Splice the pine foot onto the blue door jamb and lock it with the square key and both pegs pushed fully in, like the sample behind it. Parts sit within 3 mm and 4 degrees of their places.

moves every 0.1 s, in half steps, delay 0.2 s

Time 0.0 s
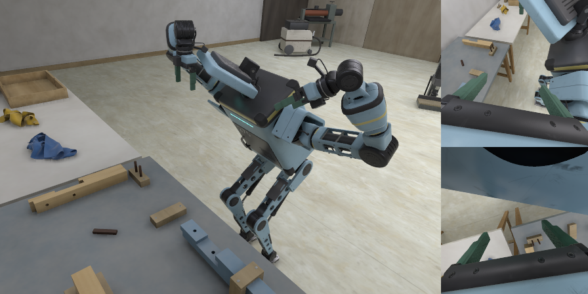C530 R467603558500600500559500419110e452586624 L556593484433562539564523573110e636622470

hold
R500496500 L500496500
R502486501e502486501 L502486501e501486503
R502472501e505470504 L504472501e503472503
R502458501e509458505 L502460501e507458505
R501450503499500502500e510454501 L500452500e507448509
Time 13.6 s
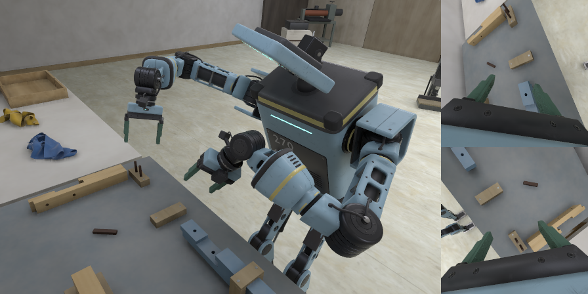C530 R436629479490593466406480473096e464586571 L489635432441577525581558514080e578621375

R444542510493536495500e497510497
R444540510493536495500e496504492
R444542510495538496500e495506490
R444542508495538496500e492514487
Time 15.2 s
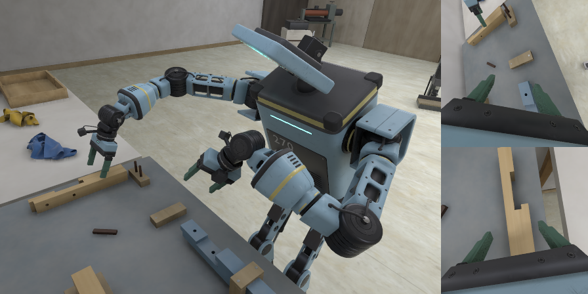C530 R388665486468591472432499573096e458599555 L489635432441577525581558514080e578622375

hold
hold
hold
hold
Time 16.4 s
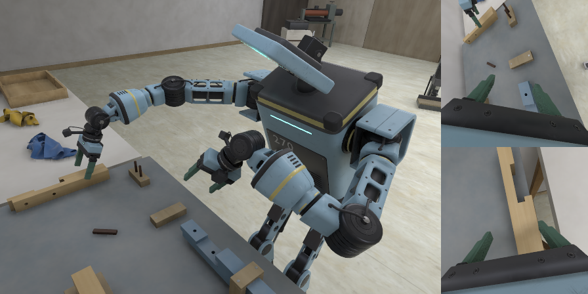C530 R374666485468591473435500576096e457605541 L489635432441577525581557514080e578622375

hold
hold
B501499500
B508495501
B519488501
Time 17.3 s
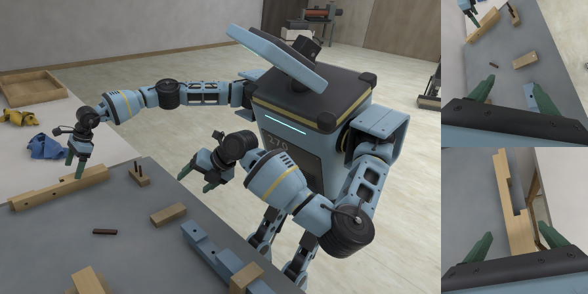C530 R365665484467590473435500576096e449606536 L481634430441577524580558514080e571622374

hold
hold
hold
hold
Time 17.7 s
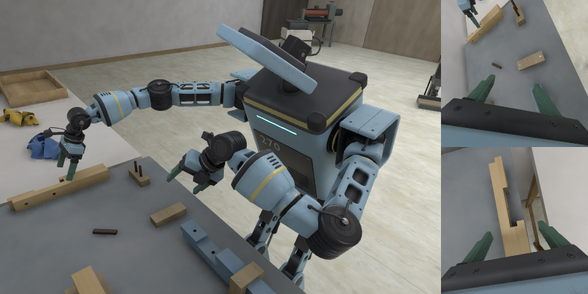C530 R361665483468590472435500576096e445606535 L477634430441577524580558514080e567622374

hold
hold
hold
hold
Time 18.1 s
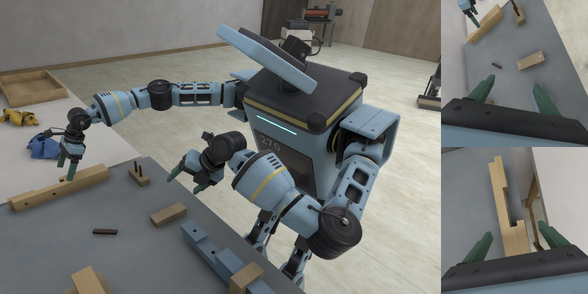C530 R360666483468591473435500576096e445606535 L477635430441577524581557514080e567622374

R510506508501500498500
R523510514
R534520523501500496500
R541530527502498494500
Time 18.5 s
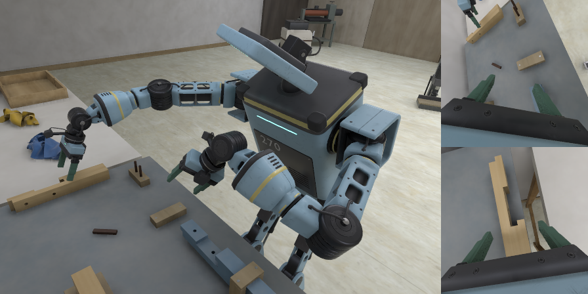C530 R362667483468591473435500576096e445605539 L477635430441577524581557514080e567622374

R529540519
R512546508
R504542501501500498500
R500532500
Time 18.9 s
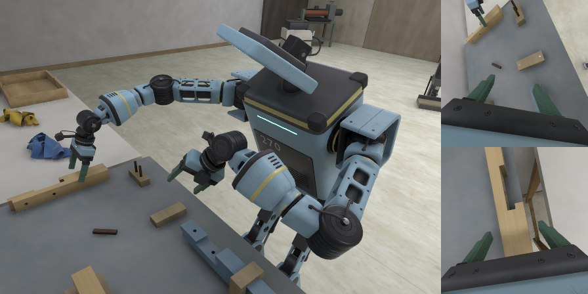C530 R368672488470592474434501575096e445605547 L477635430441577524581558514080e567622374

R501516498
hold
R500500500
hold
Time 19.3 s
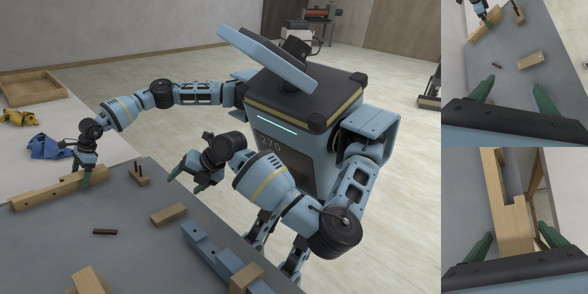C530 R369679488471592474434501575096e445609546 L477635430441577524581557514080e567622374

R500502500500500500460
R500500500500500500460
R500500500500500500460
R500500500500500500460
R500500500500500500460
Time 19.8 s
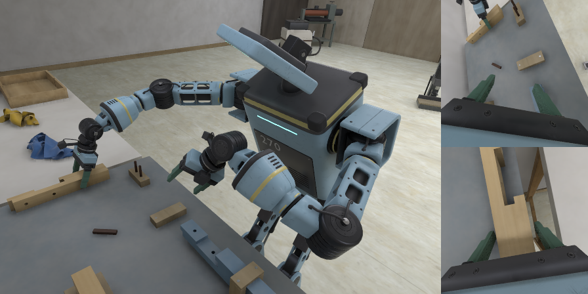C530 R369679488471592474434501575075e445609546 L477635430441577524581558514080e567622374

R500500500500500500490
R500498500500500500490
R500484500500500500490 L492500504
R502464501 L487500508500502500500
R506440496499498497500 L489500507
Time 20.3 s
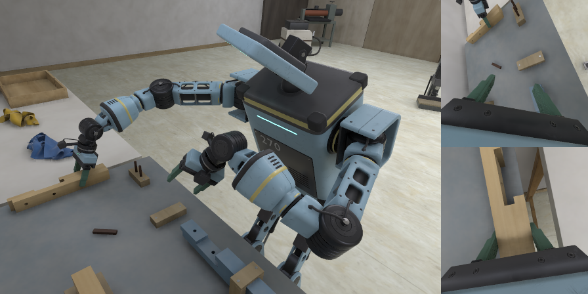C530 R369679488471592474434501575060e445609546 L477635430441577524581557514080e567622374

R519428490496494494500
R547440474493488489500
R575462463492480480500
R590478455490476475500
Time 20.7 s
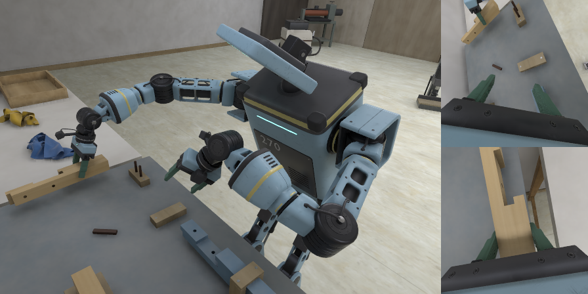C530 R372667487475593472432504573060e445604548 L475635431441577525581557514080e565621375

R593484452488476474500e500492511
R596486451488474474500
R597484454488474473500
R597484454488474473500
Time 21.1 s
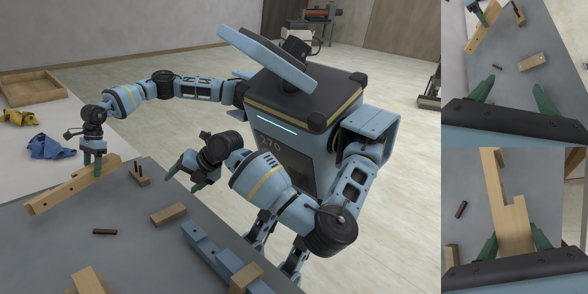C530 R391662477497593463423521560060e446601552 L475635431441577525581557514080e565621375

R597484454488474473500
R597484454488474473500
R597484454488474474500
R597484454488474474500e498508482
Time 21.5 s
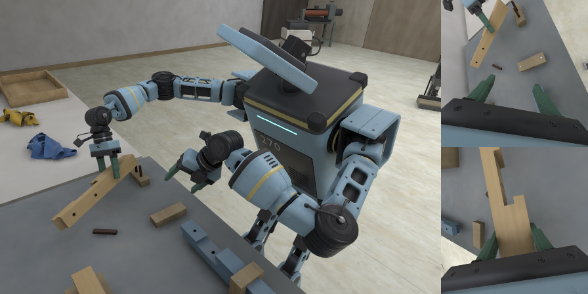C530 R414659466526587458419543539060e445603551 L475635431441577525581557514080e565621375

R597482454488474473500e498508476
R596480455488474473500e497514473
R596482457488474473500e497516471
R596480457488474473500e500516470
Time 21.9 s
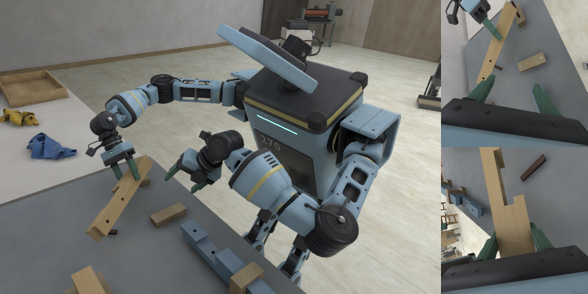C530 R433656458548578459422559521060e445604548 L475635431441577525581558514080e565621375

R596478457488476473500e500518464
R591482460490476475500e501520460
R585482464490476475500e502520458
R566486470492482480500
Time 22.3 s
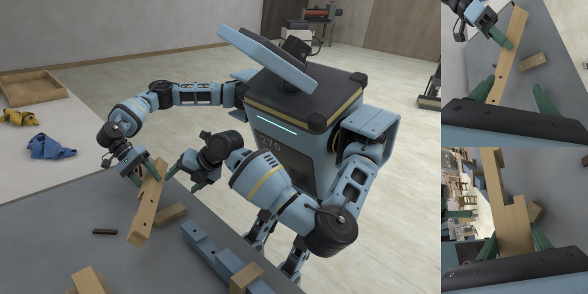C530 R456651448571561466435576500060e445609538 L475635431441577525581558514080e565621375

R543490481494488487500
R520492490496494494500
hold
L500500500
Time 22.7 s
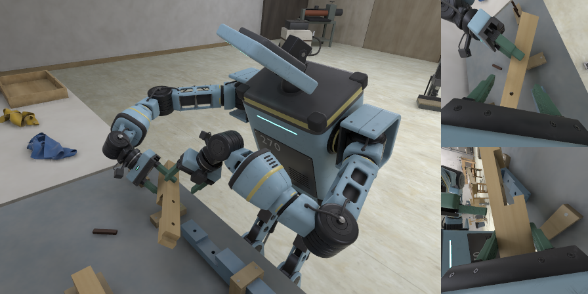C530 R466649444580553471443582490060e445611533 L475635431441577525581557514080e565621375

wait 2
L495510509500500500482
L487522519500502500500
L478534526
R500498500499500497500 L473542529500502500500
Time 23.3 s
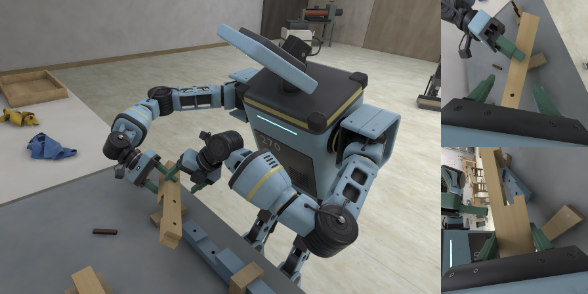C530 R466649444580552471443582490060e445612533 L475636431441577525581558514079e565622375

L471546528
L470542519
L474534512
L481524510
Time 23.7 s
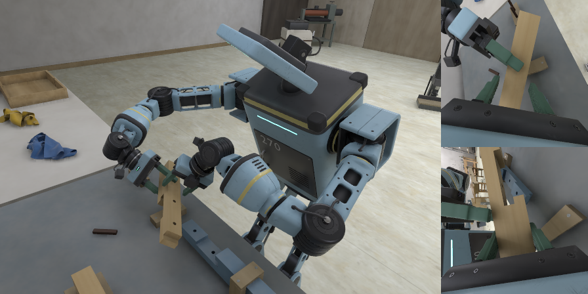C530 R466649444581552471444582490060e445612533 L469644437442577526581557513062e560626379

L490514505
hold
hold
hold
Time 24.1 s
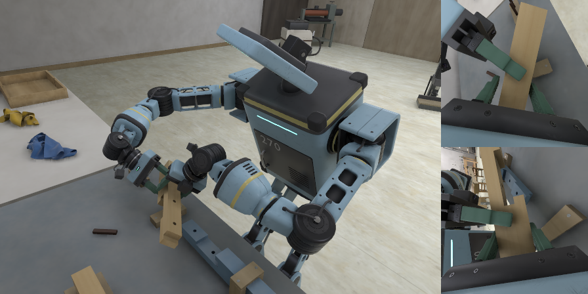C530 R466649444581552471444582490060e445612533 L465650439442577526581557512062e557629382

hold
L500500500500502500460
L500500500500502500460
L500500500500500500460
L500498500500500500460
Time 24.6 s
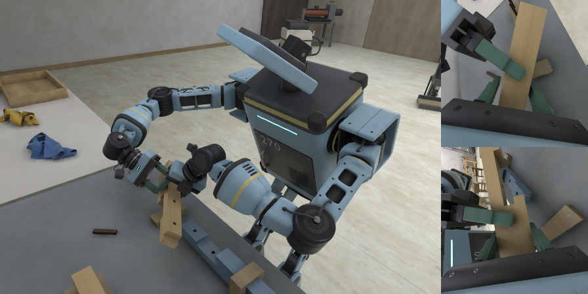C530 R466649444581552471444582490060e445612533 L465650439442577526581557512051e557629382

L500498500500500500490
L500500500500500500490
L500500500500500500490
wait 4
R502500501499500502517
hold
hold
hold
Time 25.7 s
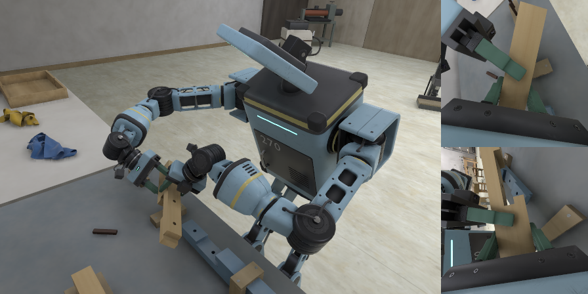C530 R466649444580552471443582490060e445612533 L465650439441577527581558512044e558629382

R500500500
hold
R500500500500500500500
hold
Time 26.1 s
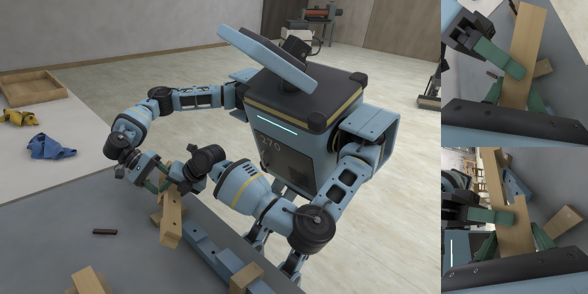C530 R466649444580552471444582490074e445612533 L465650439442577526581557512044e558629382

R492496504
R480488508
R459476515499500502500
R438466520498500506500
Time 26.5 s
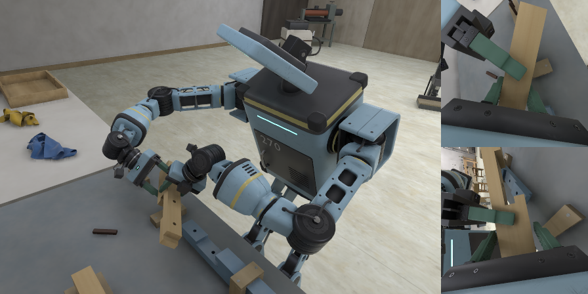C530 R465648444580552471444582490077e445612533 L464650439442577526581557512044e557629382

R425466520497500514500 L510498501503498499500
R426478516498500525500 L525500502504494495500
R431490510497500533500 L548506502504488489500
R435498505495500538500 L575508505507482481500
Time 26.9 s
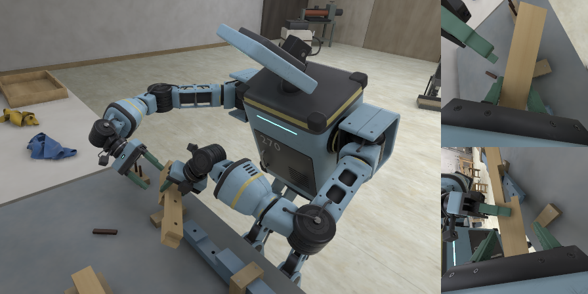C530 R451642448576557470438578489077e445608533 L466650439442577527582556514044e558629382

R437500503493498538500 L588510508511478476500
R439500504493498538500 L593512507511476474500
R437498503495500538500 L585512507511476474500
R435498505495500538500e501474509 L568510505512476472500
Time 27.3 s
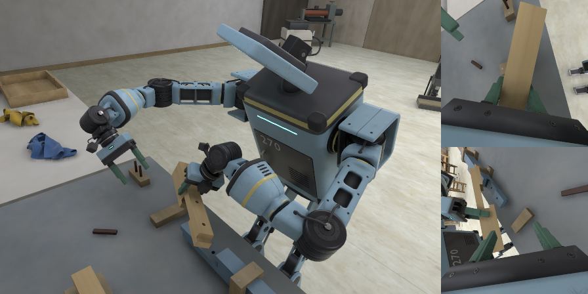C530 R437641449559574467420558485077e445603533 L482652441450583524586543528044e563630379

R435498505493500538500e500476511 L548510502512476472500
R435498505493500538500 L532512499512478472500
R435494503493500538500 L520512497511478474500
R437496503495500538500 L511512498509476474500
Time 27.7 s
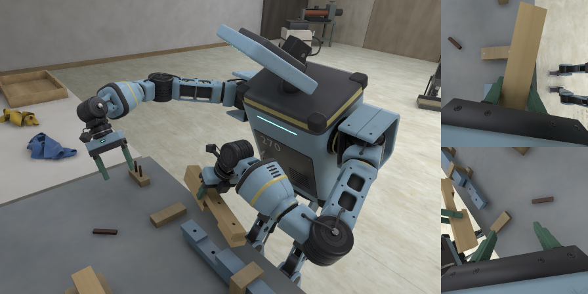C530 R424641450536586463407532483077e445598535 L495655441463590524585523547044e566632377

R442496503494500534500 L505508498509478475500
R453496502495500526500 L503504497509482482500
R470498502498500518500 L501502496506488489500
R487498500 L501500498
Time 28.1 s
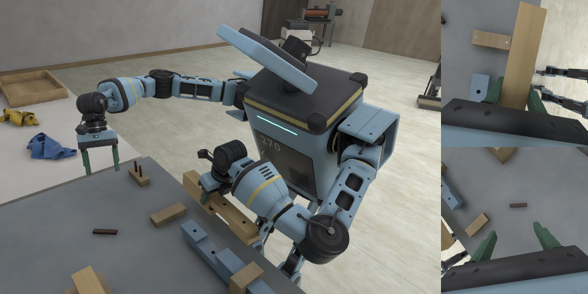C530 R411640450513590459402506482077e445595537 L497657441476594525579504562044e564632378

L500500500501500498500
hold
L500498500
hold
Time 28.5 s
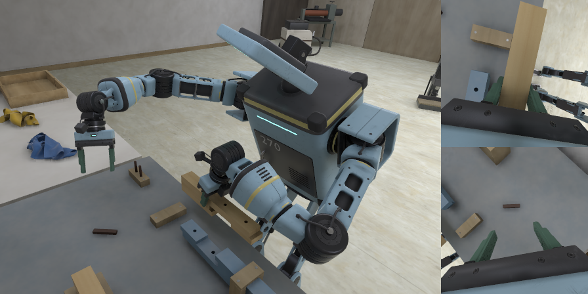C530 R408640450508591458402500482077e445595538 L497658440478594527577500564044e564632379

hold
hold
hold
L502496501
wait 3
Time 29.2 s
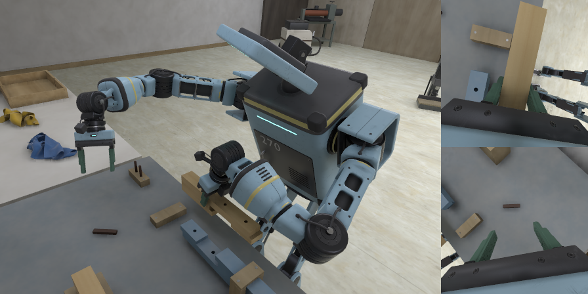C530 R408640450508591459402500482077e445595538 L497657441478594527577500564044e564632379

L486500497
L468500493
L446502490
L426504487498500499500
L412504484
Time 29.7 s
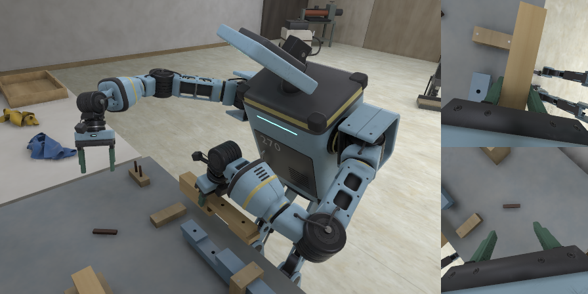C530 R408640450508591459402500482077e445595538 L494658440478594527577500564044e562632380

L413506482
L439520487
L469534491
L491538495
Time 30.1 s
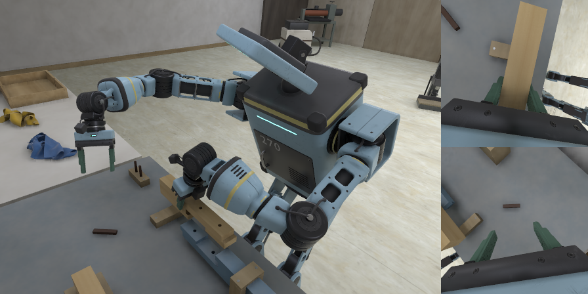C530 R408640450508591459402500482077e445595538 L477659436479594526577499564044e553629386

L499534496
L503530497
L503524499
L503520499
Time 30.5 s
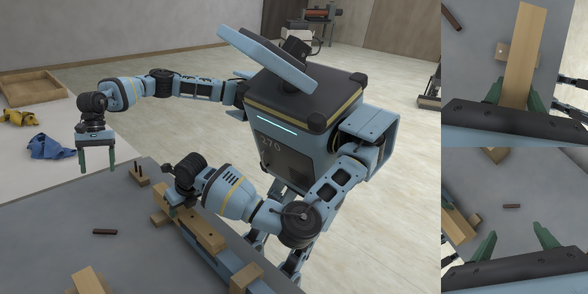C530 R408640450508591459402500482077e445595538 L473667435479594526577500564044e553632388

L501516498
L501508498
L501504498498500499500
hold
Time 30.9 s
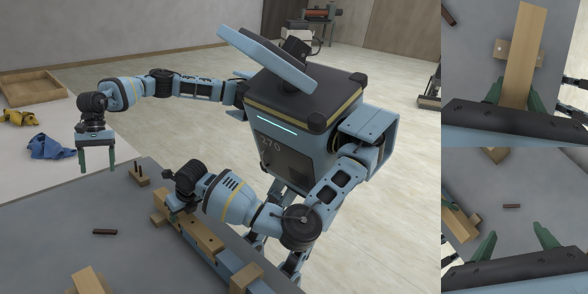C530 R408640450508591458402500482077e445595538 L473671435478594526577500564044e553634388

hold
L505504493
L508504490
L511504487
L512504485
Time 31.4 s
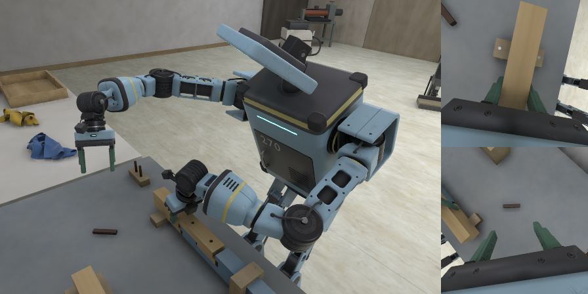C530 R408640450508591458402500482077e445595538 L473671434478594526577500564044e554634388

L512504485
L510504489
L510504491
hold
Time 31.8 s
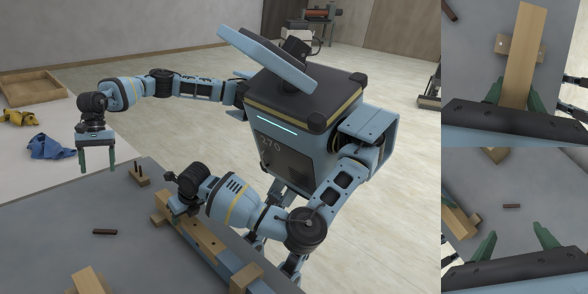C530 R408640451508591458402500482077e445595538 L475671433478594526577500564044e556634386

hold
R503498499500500500467 L508504490498500499522
hold
hold
hold
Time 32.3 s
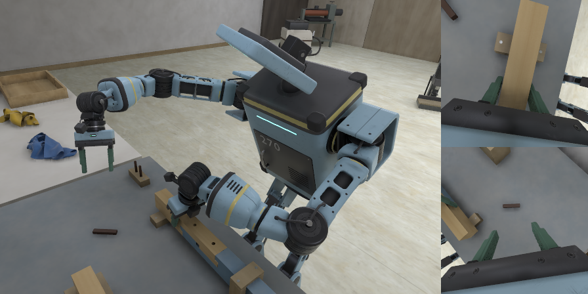C530 R408640451508591458402501482063e445595538 L476672431478594526576500564056e556634386

hold
hold
R501504496500506500500 L499492502
R503510491499514502500 L499476502
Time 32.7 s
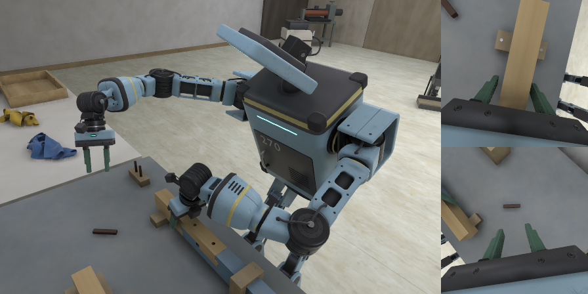C530 R408640450508591458402501482044e445595538 L476672431478594526577500564066e557634385

R507516487497524501500 L500454500
R510520484497532503500 L504432495
R511522481497536503500 L515420482
R509522480497538503500 L530416464504500501500
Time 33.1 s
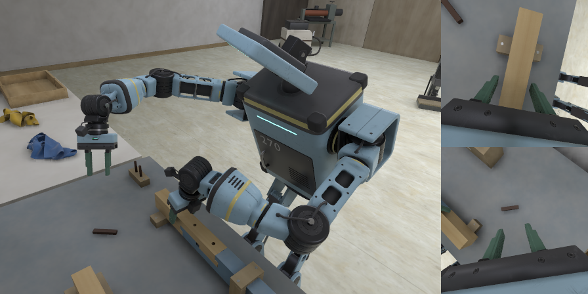C530 R409642448502590457400500496044e445595539 L476665431478594526577501564066e556632385

R509524480497538503500e502490501 L540420453
R511524481497538503500 L545426446504500501500
R511524481497538503500 L548444441503500503500
R509522482497538503500 L554476432505500504500
